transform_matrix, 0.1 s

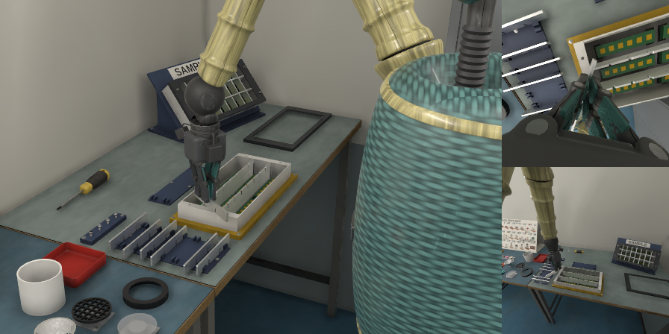R 545 -308 98, 1 0 -100, -72 -70 0, 3. Base. Camera 185 1008 790, 17 -89 -42, -98 -20 2
matrix: 0.697 -0.717 0.008 0.545 -0.717 -0.697 -0.005 -0.308 0.009 -0.002 -1.000 0.098; gripper: 0.003
base: 0.000 0.000 0.000

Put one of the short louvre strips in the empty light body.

matrix: 0.876 -0.481 0.013 0.542 -0.481 -0.876 -0.010 -0.336 0.016 0.002 -1.000 0.097; gripper: 0.000
